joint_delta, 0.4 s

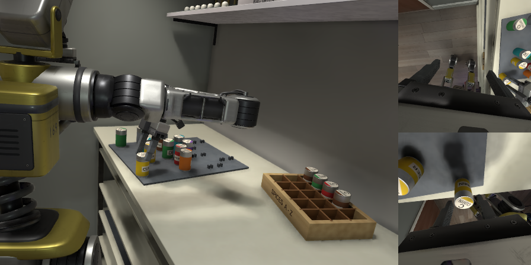R joints 52 84 -56 131 -77 83 108, 274 -259 83, -16 30 -94, -89 -46 0, 55. L joints 117 20 -91 93 -64 97 -106, 402 37 272, 0 0 -100, 0 -100 0, 110. Torso joints 393. Base. Camera -685 -275 444, 95 -16 -27, -14 -99 10

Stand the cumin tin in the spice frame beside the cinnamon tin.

R483498487497478480494500 B500500500
